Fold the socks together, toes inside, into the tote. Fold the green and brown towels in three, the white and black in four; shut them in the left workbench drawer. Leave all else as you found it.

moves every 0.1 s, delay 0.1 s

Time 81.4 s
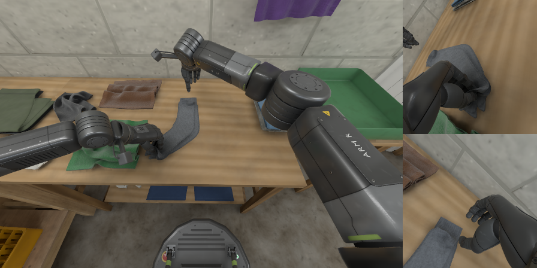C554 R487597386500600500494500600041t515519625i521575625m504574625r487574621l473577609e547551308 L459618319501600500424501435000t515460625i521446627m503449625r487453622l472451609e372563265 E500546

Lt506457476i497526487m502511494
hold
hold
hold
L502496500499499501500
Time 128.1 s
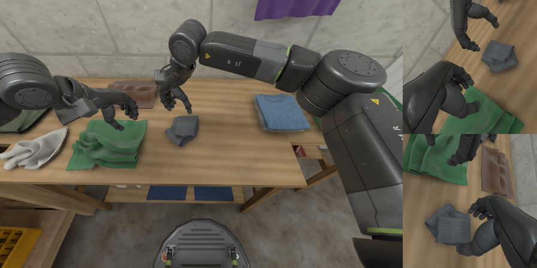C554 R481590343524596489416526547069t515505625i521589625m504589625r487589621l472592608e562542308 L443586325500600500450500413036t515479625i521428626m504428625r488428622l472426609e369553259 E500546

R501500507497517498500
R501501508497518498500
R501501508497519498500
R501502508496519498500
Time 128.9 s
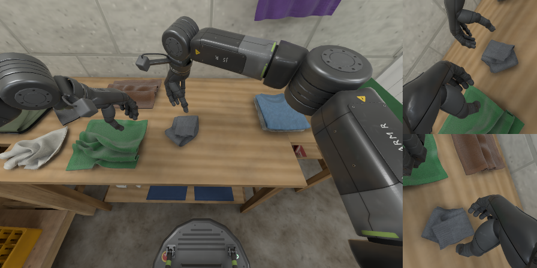C554 R481592349519593469448536577071t515504625i521590625m504590625r487590621l472592608e555540308 L443586325500600500450500413036t515479625i521428626m504428625r488428622l472426609e369553259 E500546

R502505507496518498500
R501505506496518498500
R502506506496519498500
R502508506496519498500
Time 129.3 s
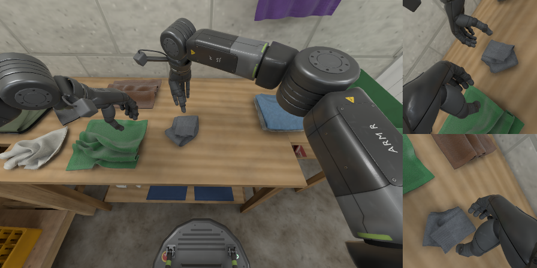C554 R481594351513591460470542586071t515504625i521590625m504590625r487590621l472592608e551541308 L443586325500600500450500413036t515479625i521428626m504428625r488428622l472426609e369553259 E500546

R502510506496519498500
R502517506496518498500
R502524505496517499500
R502529503496512500500
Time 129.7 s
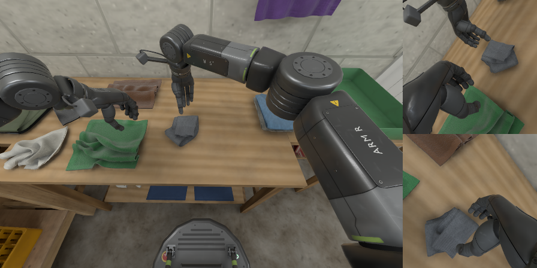C554 R481600354504588453493547588071t515504625i521590625m504590625r487590621l472592608e546543307 L443586325500600500450500413036t515479625i521428626m504428625r488428622l472426609e369553259 E500546

R501529501498507500500
R501524500
R501517499
R501509499
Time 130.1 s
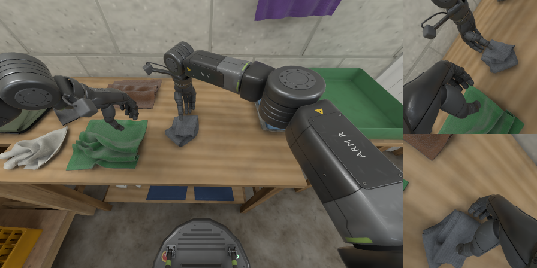C554 R481610354500587450501550587071t515504625i521590625m504590625r487590621l472592608e544549307 L443586325500600500450500413036t515479625i521428626m504428625r488428622l472426609e369553259 E500546

hold
R501499499
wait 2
R501500499502500500500
R501500498504500500500e506503500
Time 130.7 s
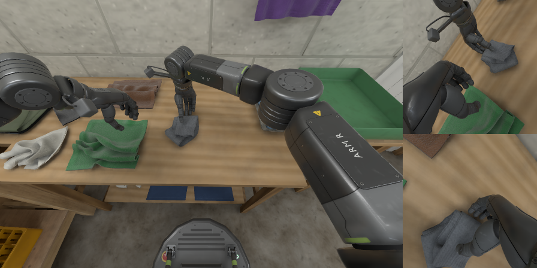C554 R481612354500587450501550587071t515504625i521590625m504590625r487590621l472592608e544551307 L443586325500600500450500413036t515479625i521428626m504428625r488428622l472426609e369553259 E500546

R501501497508500500500e512506501
R501502496510500501500
R501503496511500501500
R501503497511500500500
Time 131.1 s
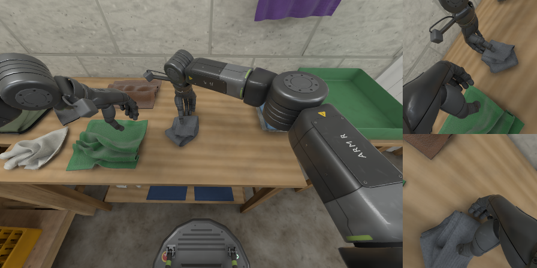C554 R481613354500591458500542591071t515504625i521590625m504590625r487590621l472592608e548552308 L443587325500600500450500413036t515479625i521428626m504428625r488428622l472426609e369553259 E500546

R500502497511500500500
R501503496511500500500
R501503496511500501500
R502503496510500500500
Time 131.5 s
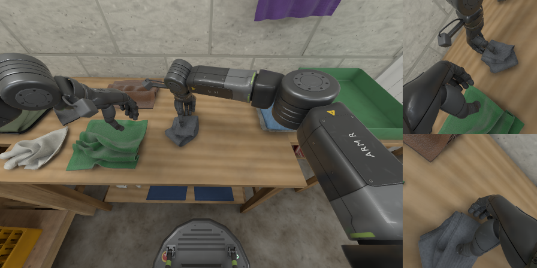C554 R481615354500596472500528596071t515504625i521590625m504590625r487591621l472592608e553551308 L443587325500600500450500413036t515479625i521428626m504428625r488428622l472426609e369554259 E500546

R501502497508500500500
R500501498506500500500
hold
R501499499
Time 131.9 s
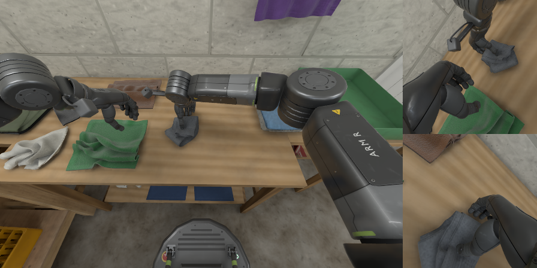C554 R481616353500599483500517599071t515504625i521590625m504590625r487591621l472592608e555551308 L443587325500600500450500413036t515479625i521428626m504428625r488428622l472426609e369554259 E500546

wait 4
R501500499
R501501499t501499499
hold
R501501499
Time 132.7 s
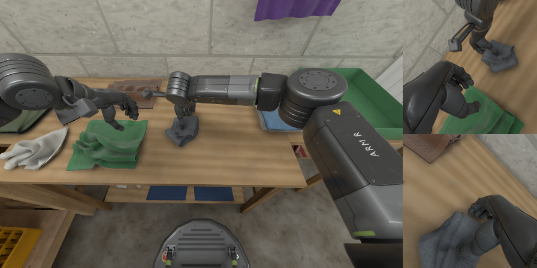C554 R481617353499599484500516599071t515504624i521590625m504590625r487591621l472592608e555551308 L443587325500600500450500413036t515479625i521428626m504428625r488428622l472426609e369554259 E500546

hold
hold
Rt500500501
hold
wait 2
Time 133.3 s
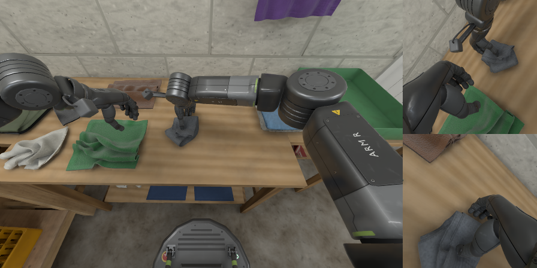C554 R481617353499599484500516599072t515503624i521590625m504590625r487591621l472592608e555551308 L443587325500600500450500413036t515479625i521428626m504428625r488428622l472426609e369554259 E500546

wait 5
R501499498t500503500i500495500m500496500r500496500l501496501
R501500497t500504500i500494500m500495500r500494500l501495501
R501500496t500504500i500494500m500495500l500495501
R501500496t500504500i500494500m500495500r500495500l500495500
Rt500504500i500495500m500495500r500495500l500495500
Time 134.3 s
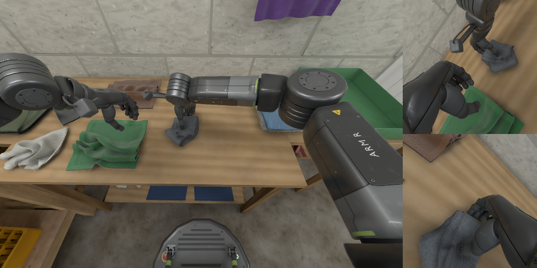C554 R481617353499599484500516599064t515506624i521584625m504585625r487585621l473587609e555551308 L443587325500600500450500413036t515479625i521428626m504428625r488428622l472426609e369554259 E500546

R501499497500500500500t500504500i500495500m500495500r500495500
R501500496t500504500i500495500m500495500r500495500l500496500
R501500496499500500500t500505500i500495500m500495500r500495500l500496500
R501500496t500505500i500495500m500495500r500495500l500496500
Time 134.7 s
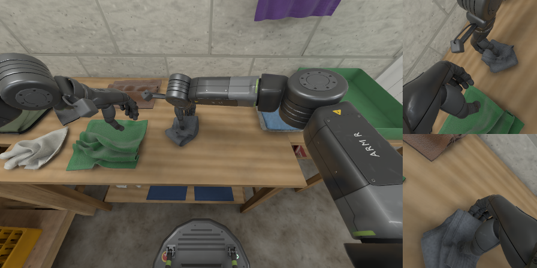C554 R481617352499599483500517599054t515510624i521578625m504580625r487580621l473582609e556551308 L443587325500600500450500413036t515479625i521428626m504428625r488428622l472426609e369554259 E500546

R501500496499500500500t500505500i500495500m500495500r500495500l500496500
R500500496499500500500t500505500i500496500m500495500r500495500l500496500
R501500496499500500500t500505500i500496500m500495500r500495500l500496500
R501500496498500500500t500505500i500496500m500495500r500495500l500496500
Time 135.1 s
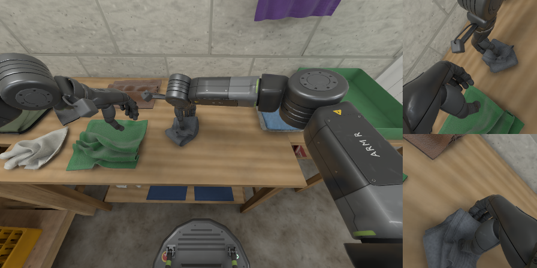C554 R481617351499598482501518598044t515515624i521573625m504574625r487574621l473576609e556551308 L443587325500600500450500413036t515479625i521428626m504428625r488428622l472426609e369554259 E500546

R501500496t500505500i500495500m500495500r500495500l500496500
R501500496498500500500t500505500i500495500m500495500r500495500l500495500
R500500496498500500500t500505500i500495500m500495500r500495500l500495500
R500500496498500500500t500506500i500495500m500495500r500495500l500495500
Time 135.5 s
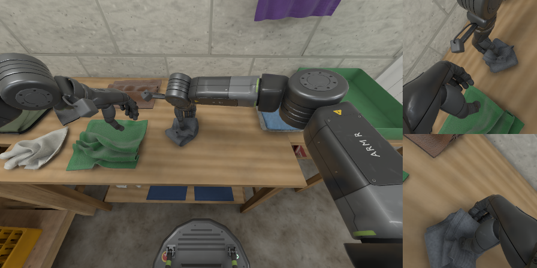C554 R481617349499598479501521598035t515518624i521568625m504568625r488568621l473571609e556551308 L443587325500600500450500413036t515479625i521428626m504428625r488428622l472426609e369554259 E500546

R500500496498500500500t500506500i500495500m500494500r500495500l500495500
R501501496497500500500t500506500i500494500m500494500r500495500l500495500
R501501496497500500500t500506500i500494500m500494500r500495500l500495500
R501500496497500500500t500507500i500493500m500494500r500495500l500495500
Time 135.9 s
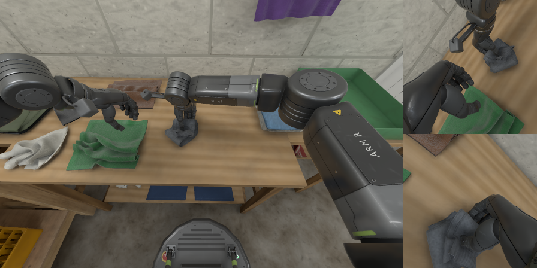C554 R481617348500597476501524597025t515523625i521564626m504562626r487562621l473565609e556551308 L443587325500600500450500413036t515479625i521428626m504428625r488428622l472426609e369554259 E500546

R501500496497500500500t500507499i500492499m500493499r500495500l500495500
R501501496497500500500t501509499i500491499m500493499r500495500l500495500
R501501496497500500500t501503499i500491499m500493499r500495500l500494500
R501501496496500500500i500492499m500493499r500495500l500494500
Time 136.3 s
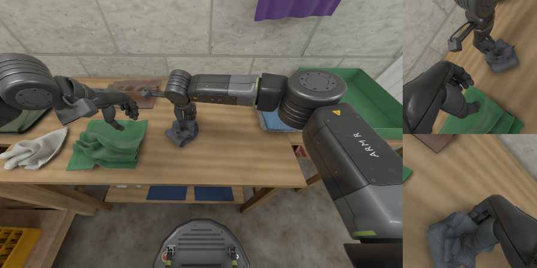C554 R481617347499596472501528596017t514525625i521558626m504557626r487556622l472559609e555551308 L443587325500600500450500413036t515479625i521428626m504428625r488428622l472426609e369554259 E500546

R501501496496500500500i500497499m500493499r500495500l500494500
R500500496496500500500m500493499r500495500l500494500
R500500497496499500500t501517497i499491497m501496498r500495500
R500500496496500500500t503532490i498482493m501493495
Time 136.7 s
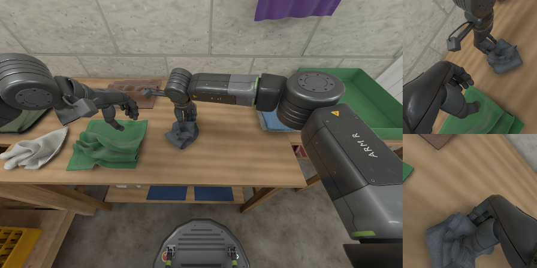C554 R481617346500594467501533594017t515522625i521555626m503552627r487550622l472552610e555552308 L443587325500600500450500413036t515479625i521428626m504428625r488428622l472426609e369554259 E500546

R501501497496500500500t505545481i498475489m502489493
R501501497496500500500t505544480i499476488m501488493
hold
R501500498t506543480i499475488m499487493
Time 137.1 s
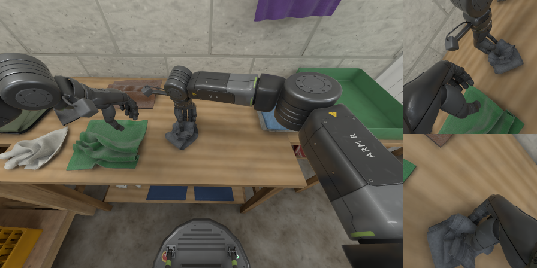C554 R481618345500592462501538592009t515527624i520552626m506551626r487548623l472549610e554553308 L443587325500600500450500413036t515479625i521428626m504428625r488428622l472426609e369554259 E500546

Rt506544480i498475488m501486493
hold
R501500499t506544479i497474487m500485493
Rt505545479m499484492
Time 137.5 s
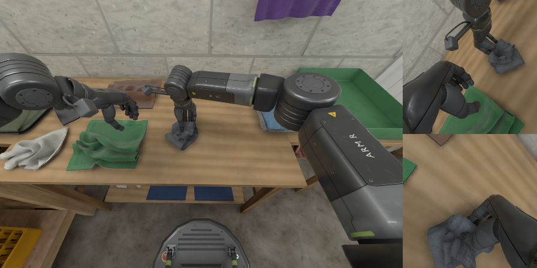C554 R481617345500592461500539592009t515528625i521551626m507552626r487549623l472549610e554553308 L443587325500600500450500413036t515479625i521428626m504428625r488428622l472426609e369554259 E500546

hold
hold
Rt506547478
hold
